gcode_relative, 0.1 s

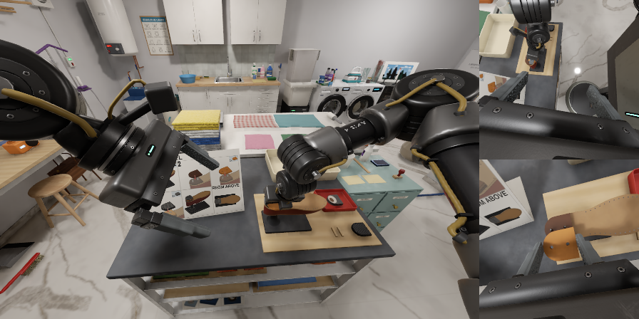R 498 -153 198, 43 0 -90, 2 -100 1, 60. L 314 42 465, 11 -65 -75, -98 6 -20, 110. Base. Camera 137 -4 664, 80 -4 -60, -5 -100 0

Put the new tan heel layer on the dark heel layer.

T1 G91 G1 X7.1 Y0.2 Z-1.1 A0.0 B0.0 C0.0 S50.5
